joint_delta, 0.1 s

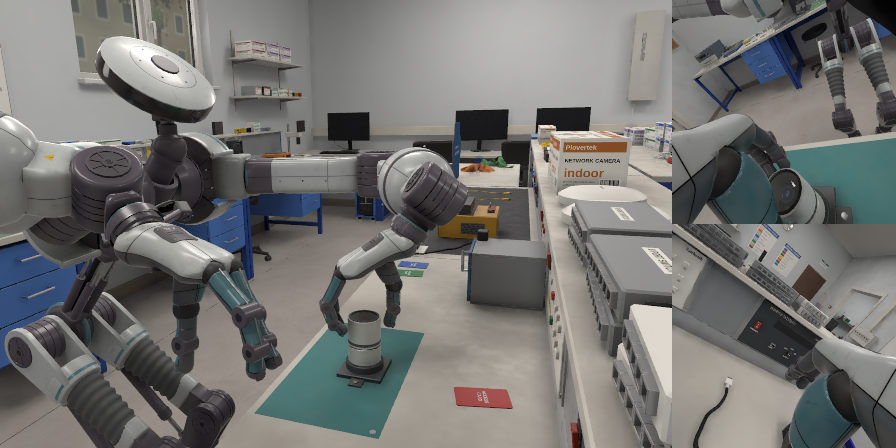R joints 64 114 -28 139 49 -54 77, 585 -484 193, 28 -16 -95, 91 -28 31, 119, tips 21 -14 152, 30 130 154, 6 130 154. L joints 126 14 -87 83 127 -89 -82, 649 -134 97, -1 2 -100, 88 47 1, 69, tips 22 -13 153, 33 -102 155, 9 -101 154. Torso joints 286. Base. Camera 877 -918 458, -32 92 -22, 94 33 -2

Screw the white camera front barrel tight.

R501501502501502499500500t500500500i500500500m500500500 L507519494523500545547499t500498500i500500500m500500500 T499
